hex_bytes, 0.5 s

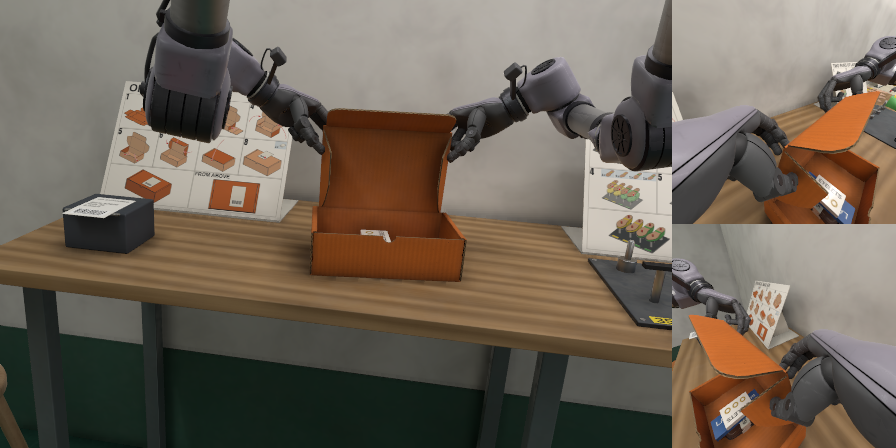R 207 173 1057, -56 76 -33, -53 -3 84, 35, tips 13 23 123, 23 73 125, 5 74 124, -11 40 63, -27 38 57. L -6 171 1052, 58 76 -30, -49 3 -87, 34, tips 13 -24 123, 23 -73 125, 5 -73 124, -11 -40 62, -27 -38 57. Base. Camera 371, 2 29 96, 100 -6 0

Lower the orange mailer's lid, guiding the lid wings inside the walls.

85064094851E6055688488107D88088008008008008008008008008008008008008469C0947AEB618A9D83E81682A7F9800800800800800800800800800800800800800800800
